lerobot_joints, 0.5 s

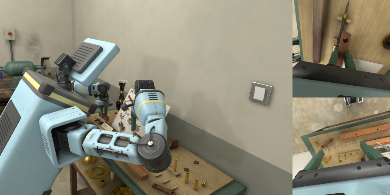R joints 128 67 -64 128 114 -113 68, 360 -302 1036, 0 0 -100, 1 100 0, 110. L joints 113 59 -81 105 87 -92 -44, 504 325 859, -1 -1 -100, 100 1 -1, 19. Torso joints 348. Base. Camera -189 -1001 1487, 60 74 -30, 79 -61 7
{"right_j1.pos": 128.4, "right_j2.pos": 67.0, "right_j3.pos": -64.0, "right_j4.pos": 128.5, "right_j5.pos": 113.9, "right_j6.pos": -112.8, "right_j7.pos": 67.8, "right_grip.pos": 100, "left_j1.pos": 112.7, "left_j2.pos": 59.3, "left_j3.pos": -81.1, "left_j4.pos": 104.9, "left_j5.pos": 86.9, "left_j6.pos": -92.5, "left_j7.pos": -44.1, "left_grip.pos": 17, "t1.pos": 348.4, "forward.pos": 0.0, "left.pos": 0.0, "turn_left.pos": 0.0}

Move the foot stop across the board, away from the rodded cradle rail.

{"right_j1.pos": 128.4, "right_j2.pos": 67.0, "right_j3.pos": -64.0, "right_j4.pos": 128.4, "right_j5.pos": 113.9, "right_j6.pos": -112.9, "right_j7.pos": 67.7, "right_grip.pos": 100, "left_j1.pos": 111.9, "left_j2.pos": 60.6, "left_j3.pos": -82.4, "left_j4.pos": 83.1, "left_j5.pos": 86.0, "left_j6.pos": -88.7, "left_j7.pos": -68.0, "left_grip.pos": 0, "t1.pos": 348.2, "forward.pos": 0.1, "left.pos": -0.2, "turn_left.pos": 0.0}
